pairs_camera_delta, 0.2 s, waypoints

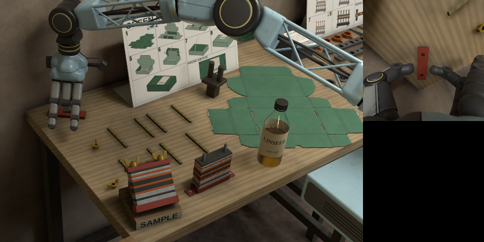R -322 -47 1674, -8 82 56, -3 56 -83, 35, tips 0 -34 158, 30 121 161, 0 25 158, -30 119 162. Base. Camera 1030, 8 -80 -60

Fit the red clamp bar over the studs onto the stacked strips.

position x=+0 y=+0 z=+0 rotation rx=+0.0 ry=+0.1 rz=+0.1 grip=+4 thumb thumb_x=+0 thumb_y=+1 thumb_z=-1 index index_x=+0 index_y=+5 index_z=-4 middle middle_x=+0 middle_y=+5 middle_z=+2 ring ring_x=+0 ring_y=+4 ring_z=-4 | base forward=+0 left=+0 turn_left=+0.0
